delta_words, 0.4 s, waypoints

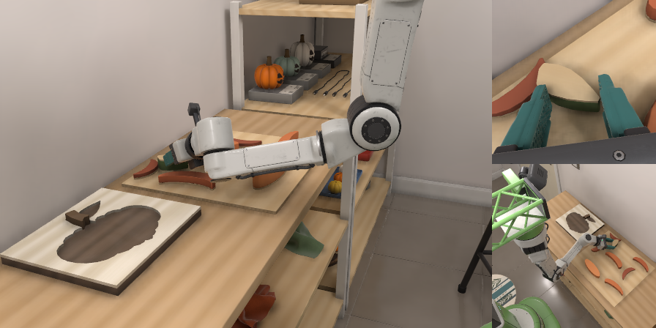R -181 497 1216, -48 51 71, 83 0 56, 50. Base. Camera 540, -1 39 92, 100 2 0

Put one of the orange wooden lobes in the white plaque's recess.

R right 0 tipaway 0 close 25 B500500500
